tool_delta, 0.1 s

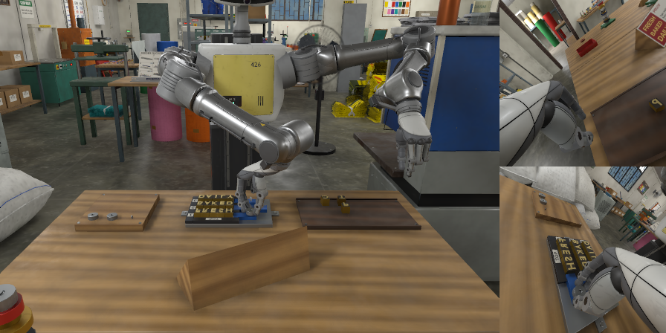R 5 436 888, -3 100 -3, -72 0 69, 17, tips 16 33 134, 26 66 136, 7 67 136, -11 46 60. L 419 346 948, 0 100 0, -6 0 100, 14, tips 15 -29 134, 16 -73 136, 7 -47 80, -11 -43 71. Base. Camera 478, 0 34 94, 100 0 0

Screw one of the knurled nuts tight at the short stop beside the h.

R502501500498499560485t499518494i498490497m500493497r500500500 L500500500500500500500t500500500i500500500m500500500r500500500 B500500500
